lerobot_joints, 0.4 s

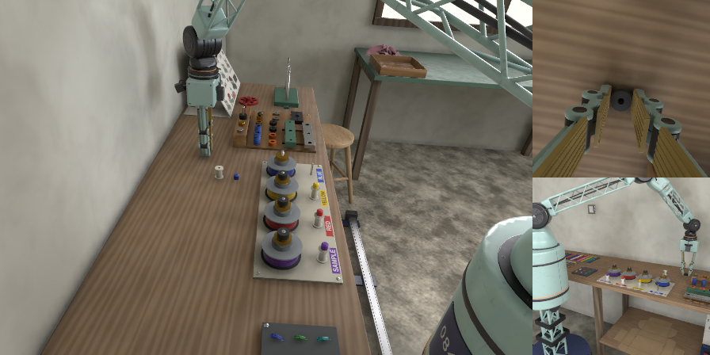R joints 51 66 72 0 42 -51, 638 -745 27, 0 0 -100, 0 -100 0, 29. Torso joints 228. Base. Camera 435 312 610, 0 -84 -55, -100 -4 6
{"j1.pos": 50.8, "j2.pos": 65.8, "j3.pos": 71.8, "j4.pos": 0.0, "j5.pos": 42.4, "j6.pos": -50.7, "grip.pos": 16, "t1.pos": 227.7, "forward.pos": 0.0, "left.pos": 0.0, "turn_left.pos": 0.0}

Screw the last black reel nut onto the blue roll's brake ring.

{"j1.pos": 50.9, "j2.pos": 64.9, "j3.pos": 72.8, "j4.pos": 0.1, "j5.pos": 42.2, "j6.pos": -50.8, "grip.pos": 11, "t1.pos": 227.7, "forward.pos": 0.0, "left.pos": -0.1, "turn_left.pos": 0.0}
